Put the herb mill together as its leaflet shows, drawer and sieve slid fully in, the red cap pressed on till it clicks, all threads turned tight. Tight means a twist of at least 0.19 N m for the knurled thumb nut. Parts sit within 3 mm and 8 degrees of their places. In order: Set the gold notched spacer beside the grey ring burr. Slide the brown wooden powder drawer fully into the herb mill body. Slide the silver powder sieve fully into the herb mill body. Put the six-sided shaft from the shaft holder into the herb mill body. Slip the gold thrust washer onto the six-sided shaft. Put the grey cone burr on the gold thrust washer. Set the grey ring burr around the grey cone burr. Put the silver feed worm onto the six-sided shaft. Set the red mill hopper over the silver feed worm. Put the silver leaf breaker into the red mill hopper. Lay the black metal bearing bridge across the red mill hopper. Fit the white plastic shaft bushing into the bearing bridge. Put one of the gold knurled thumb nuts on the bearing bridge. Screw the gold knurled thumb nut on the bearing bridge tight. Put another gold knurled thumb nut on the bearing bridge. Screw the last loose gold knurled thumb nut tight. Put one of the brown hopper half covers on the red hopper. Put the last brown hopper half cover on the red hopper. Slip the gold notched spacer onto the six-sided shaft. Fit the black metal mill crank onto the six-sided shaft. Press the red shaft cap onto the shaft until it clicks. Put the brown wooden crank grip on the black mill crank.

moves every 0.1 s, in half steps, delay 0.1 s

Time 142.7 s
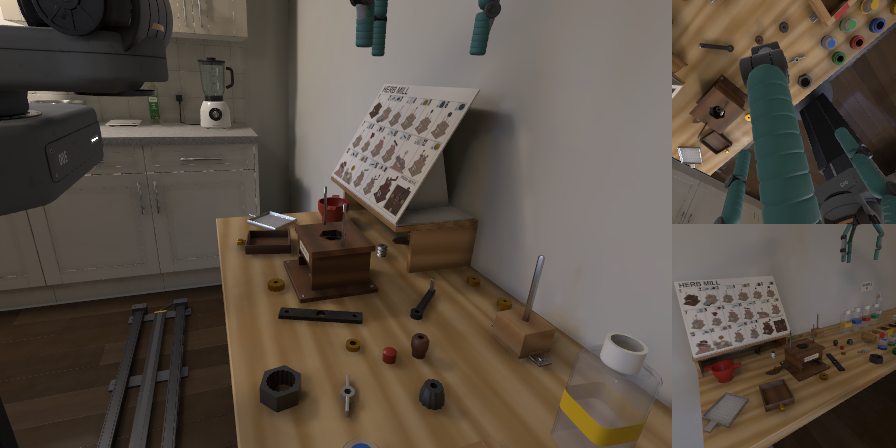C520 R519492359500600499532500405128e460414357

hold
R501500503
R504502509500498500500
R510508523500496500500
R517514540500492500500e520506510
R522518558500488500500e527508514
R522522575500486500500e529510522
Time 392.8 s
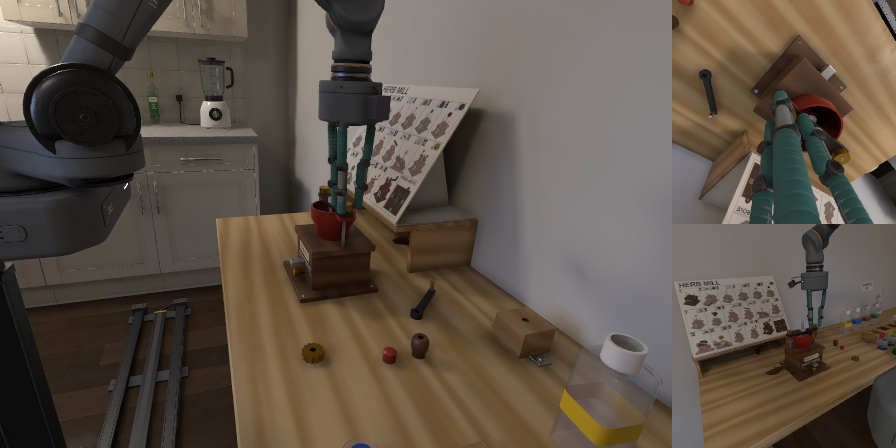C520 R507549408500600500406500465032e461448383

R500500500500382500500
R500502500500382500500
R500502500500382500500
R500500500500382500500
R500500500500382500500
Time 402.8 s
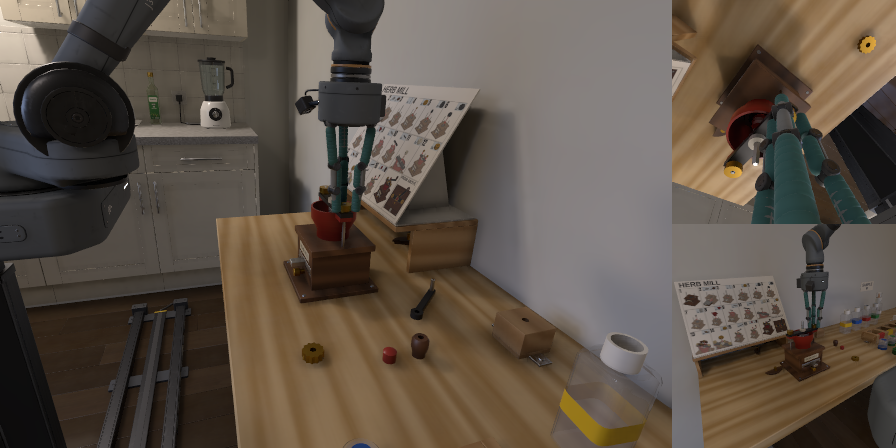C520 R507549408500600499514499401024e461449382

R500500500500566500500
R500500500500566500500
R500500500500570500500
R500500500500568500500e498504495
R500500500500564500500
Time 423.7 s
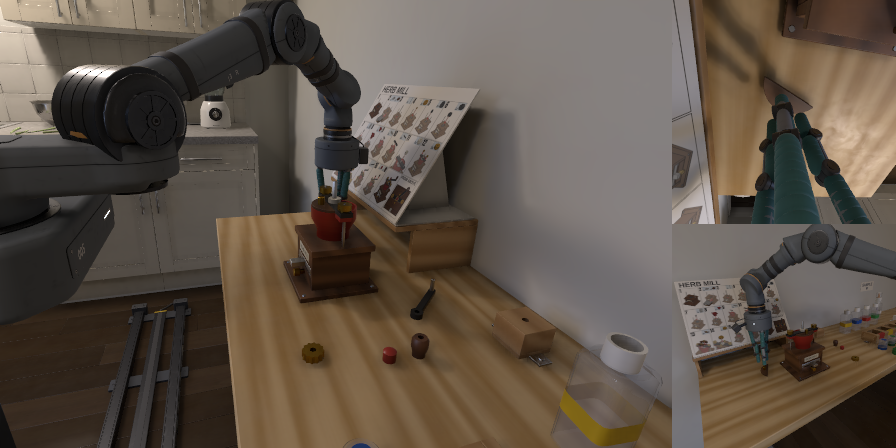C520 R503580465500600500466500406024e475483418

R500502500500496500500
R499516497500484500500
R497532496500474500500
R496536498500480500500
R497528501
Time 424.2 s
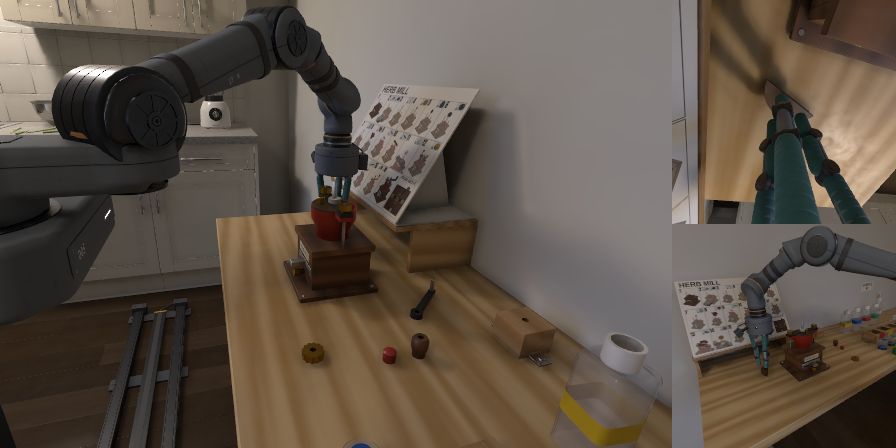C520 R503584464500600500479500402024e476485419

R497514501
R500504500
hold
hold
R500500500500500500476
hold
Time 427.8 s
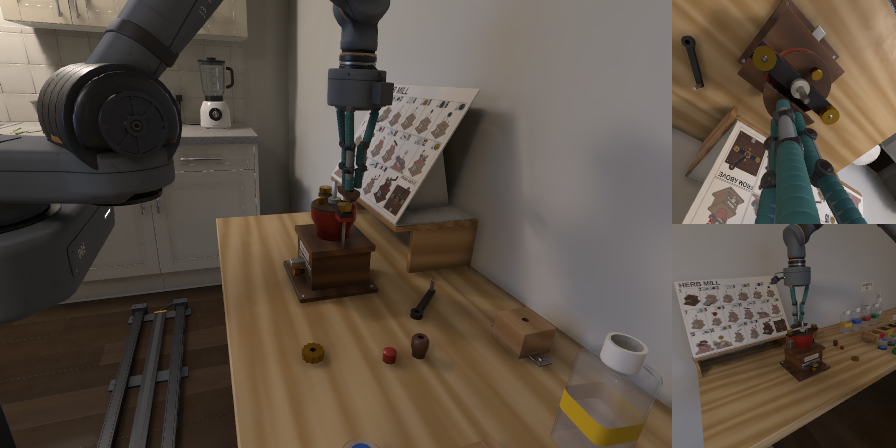C520 R510544424500600500403500476011e473452382

R496522498499498497500
R498514499
R495508497
R494504499
R496508500
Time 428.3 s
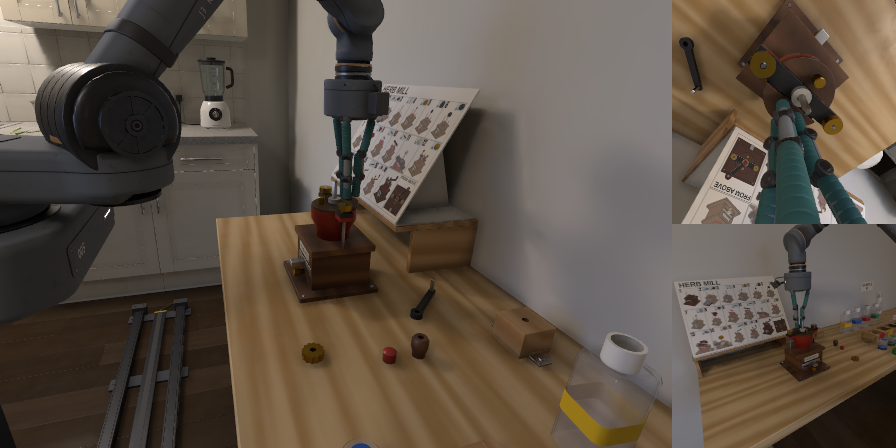C520 R509548424502600499403502475011e472453383

R498510499
hold
hold
R500500500499500502510
R500500500499500502509
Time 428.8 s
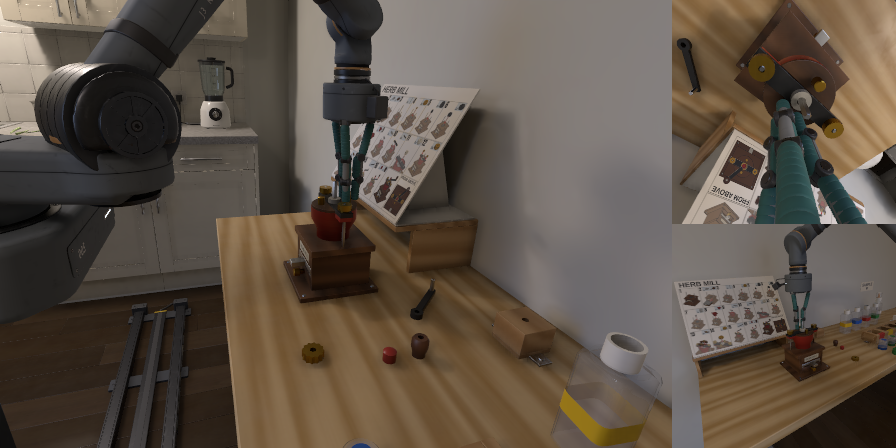C520 R509550424502600500403501475011e472453383

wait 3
R500500500
hold
hold
R500474500
R500444500
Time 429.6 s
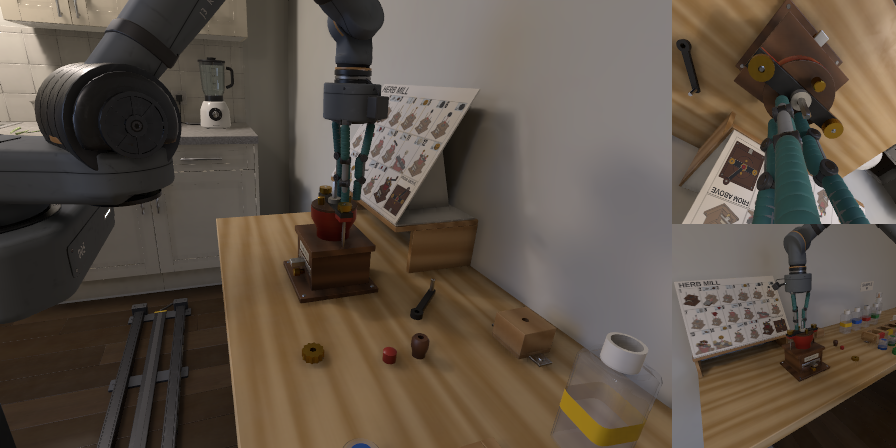C520 R509550424501600499403501475021e473453383

R497420501
R497414501
R500428500
R500452500
R500476500
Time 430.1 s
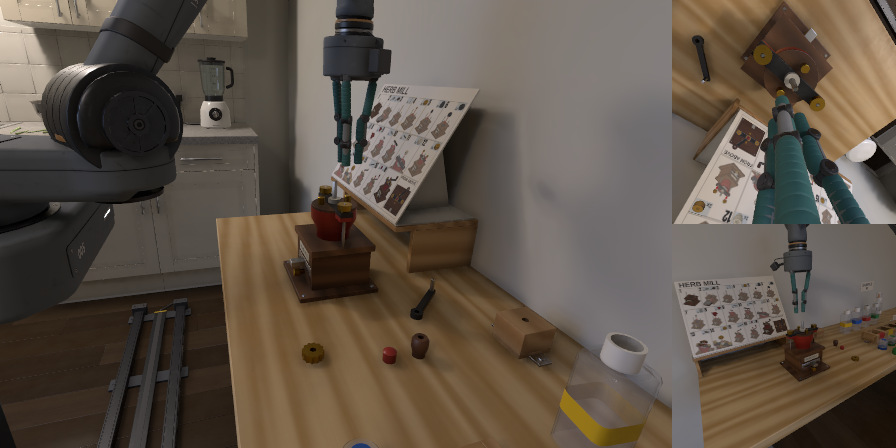C520 R509531424501600500403501476021e469449380

hold
hold
R500502500500500500500
hold
hold
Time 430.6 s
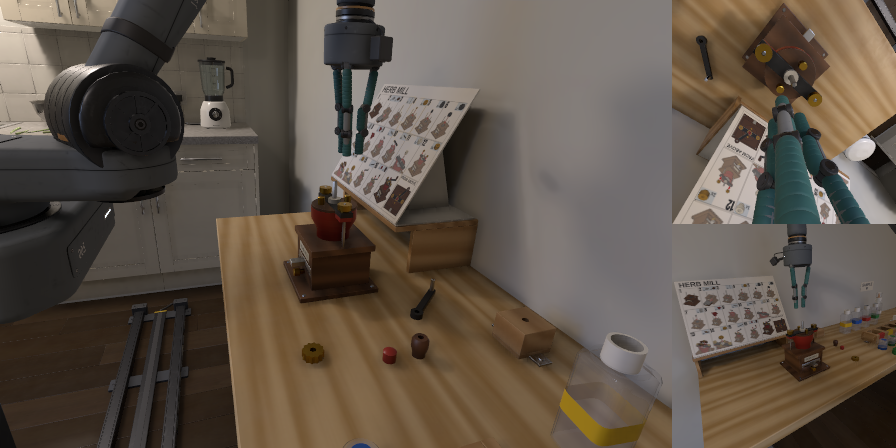C520 R509528424501600499403501476021e469449381

hold
B500493500
B500480500
B500464500
B500452500
B500444500
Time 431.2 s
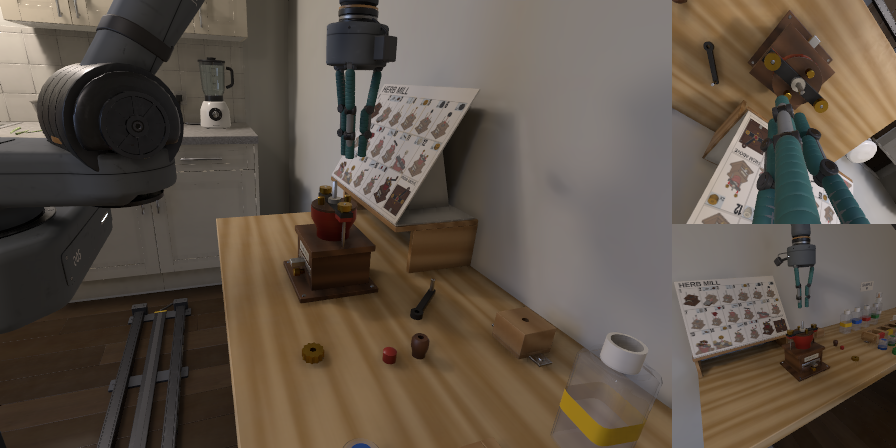C520 R511528417501600499403501476021e471449373

B500441500
B500440500
B500445500
B500453500
B500464500
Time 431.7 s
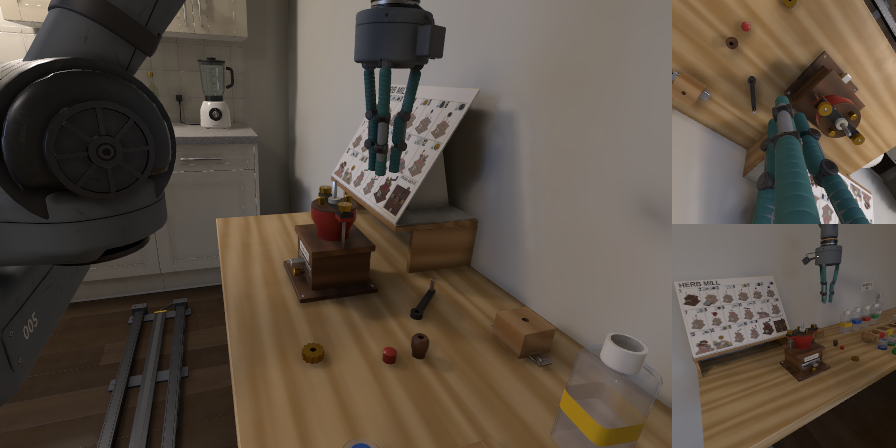C520 R521528386501600500403501476021e481449343

B500478500
hold
hold
R498504504500498500522 B500500500
R491518495500492500500
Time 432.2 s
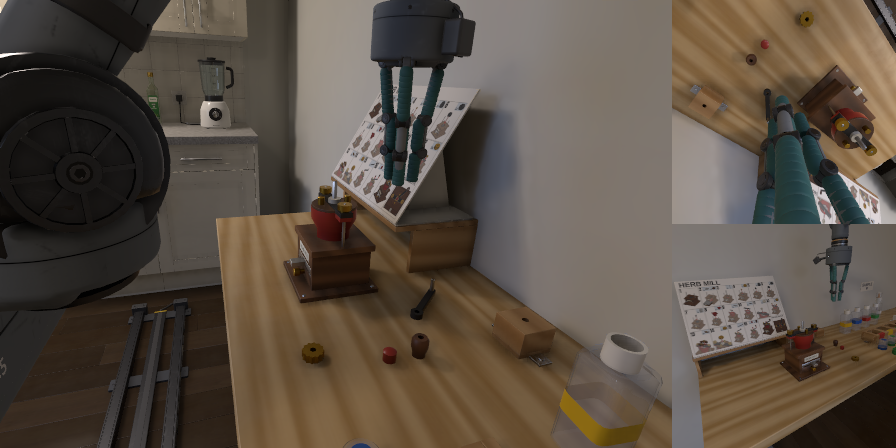C520 R524528376501600500403501476021e484449333

R483538485500486500500
R470562480500476500500
R457580482500468500500
R453590478500464500500
R451594473500460500500
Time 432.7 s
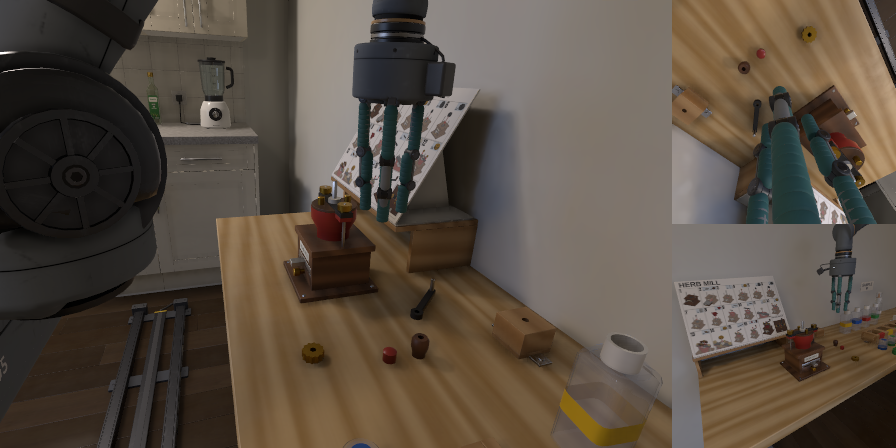C520 R518541373501600499409501459043e482448330

R452596471502460501500
R451598473502460501500
R450596474500462500500
R452592475500462500500
R460582477502466501500
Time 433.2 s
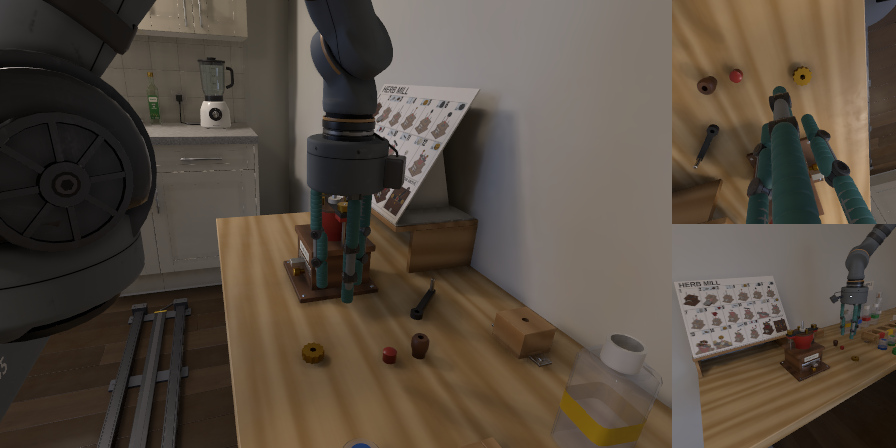C520 R505567366501600499430500428043e482451332

R469564482502474501500
R480542487500482500500
R488524494500490500500
hold
R498502499
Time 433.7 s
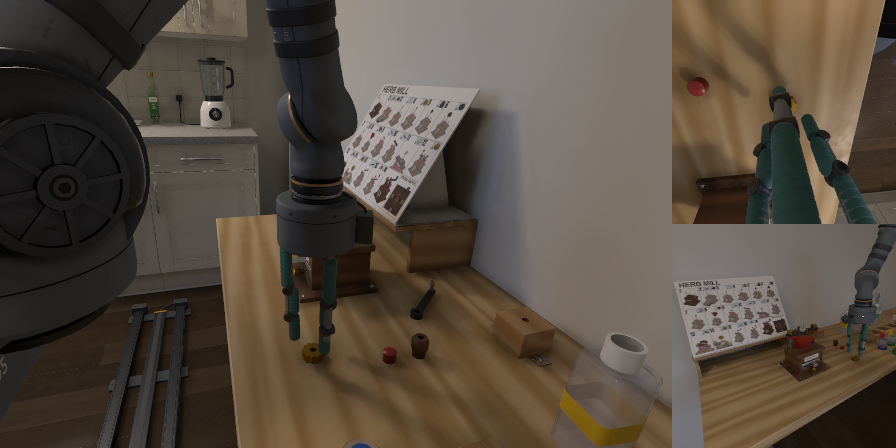C520 R497583362501600500448500415043e483457338

hold
hold
R501516503
R500530504
R500530504
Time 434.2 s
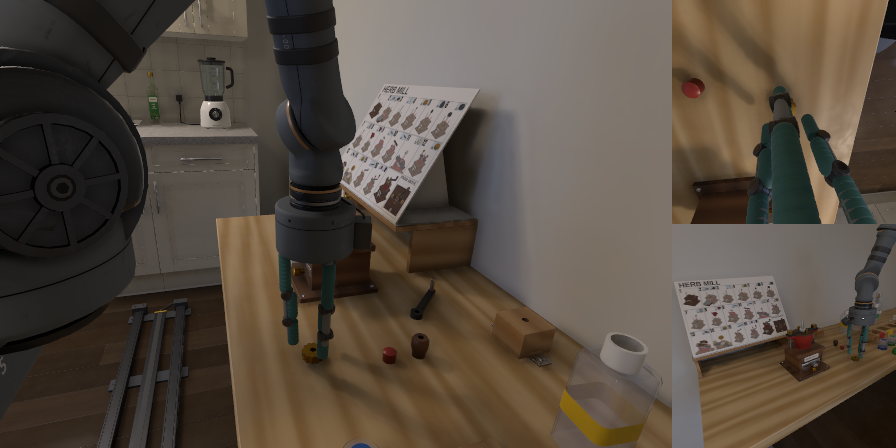C520 R496586362500600500448500415043e484458339

R499522502
R500512500
R500504500
hold
hold
R500500500500500500460
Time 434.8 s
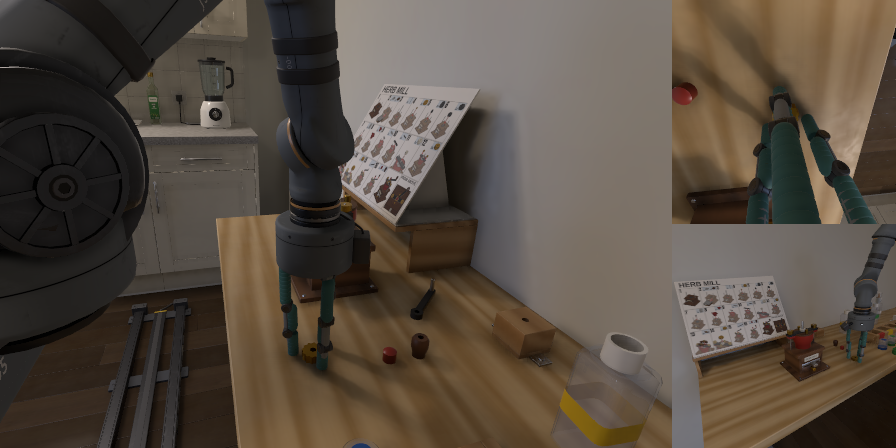C520 R496590362500600500448500415043e485461342

R500500500500500500460
R500500500500500500460
R500500500500500500461
hold
hold
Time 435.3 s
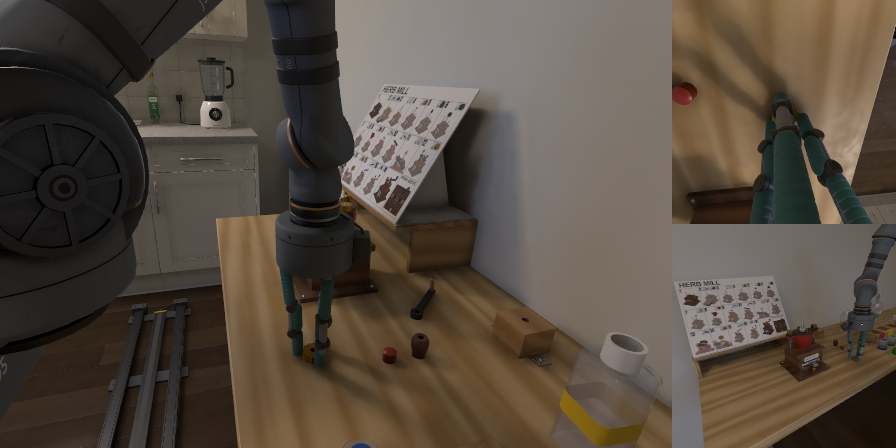C520 R496590362500600500448500415028e485461342

hold
hold
hold
hold
R500476500
R501450503500498500500
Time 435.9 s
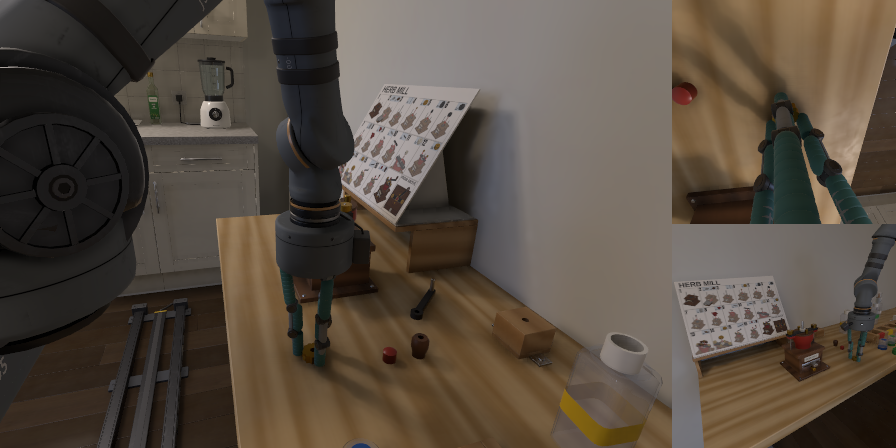C520 R496590362500600500448500415028e485461342

R503426520500488500500
R505414539500478500500
R507408553497472501500
R508406558497470501500
R509406561500468500500
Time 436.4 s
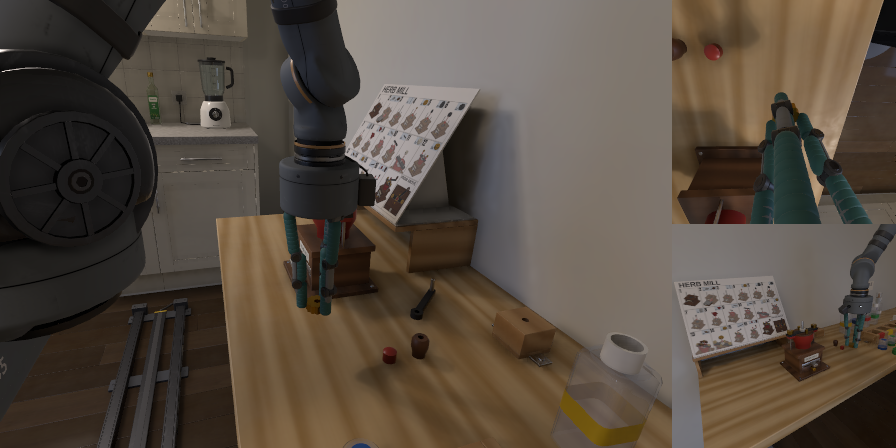C520 R498570369501600500460500408028e479451335

R509404561500466500500
R508404563500466500500
R510410568500466500500
R512422578501466498500
R514436591499464497500
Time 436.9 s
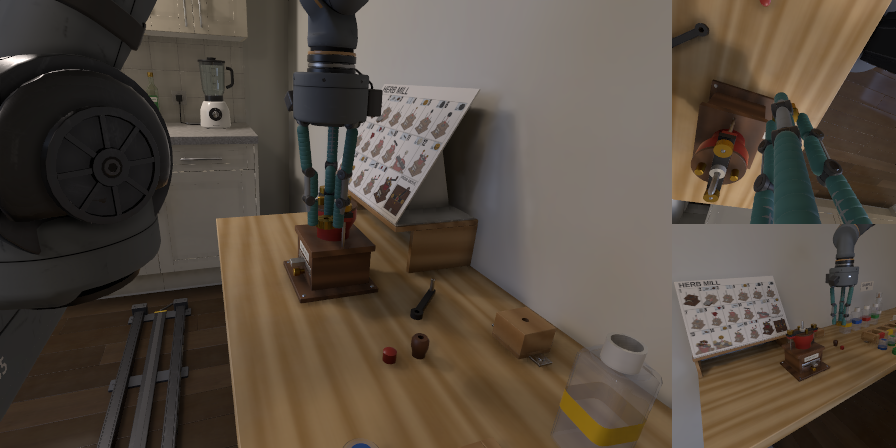C520 R500544386500600500490500400028e475447337

R515458602498462499500
R517478608500464500500
R516492600501470498500
R515498584502476496500
R511500562502482496500
